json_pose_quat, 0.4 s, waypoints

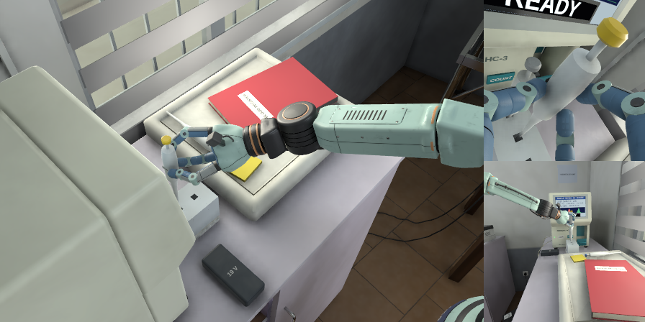R 654 311 247, 66 67 -35, 71 -70 -1, 27, tips 0 -27 147, 16 11 145, -15 10 145. Camera 195 601 911, 43 -45 -78, -72 -69 0
{"arm": {"position": [0.654, 0.311, 0.247], "rotation": [0.222, -0.759, -0.316, -0.525], "gripper": 0.027, "thumb": [0.000, -0.027, 0.147], "index": [0.016, 0.011, 0.145], "middle": [-0.015, 0.010, 0.145]}}

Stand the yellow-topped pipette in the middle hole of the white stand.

{"arm": {"position": [0.654, 0.312, 0.238], "rotation": [0.220, -0.762, -0.317, -0.520], "gripper": 0.011, "thumb": [0.000, -0.011, 0.140], "index": [0.015, 0.000, 0.142], "middle": [-0.016, 0.000, 0.142]}}
